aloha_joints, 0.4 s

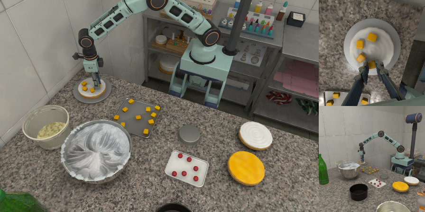R joints 49 47 -5 76 4 57 12, 397 -469 933, -1 1 -100, -92 -40 1, 23. Torso joints 382. Base. Camera 1096 137 1784, -61 -22 -76, -37 93 3
[0.852, 0.825, -0.086, 1.329, 0.072, 1.002, 0.207, 0.17, 0.382, 0.000, 0.000, 0.000]

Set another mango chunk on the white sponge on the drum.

[0.850, 0.825, -0.087, 1.339, 0.071, 0.988, 0.209, 0.16, 0.382, 0.000, 0.000, 0.000]
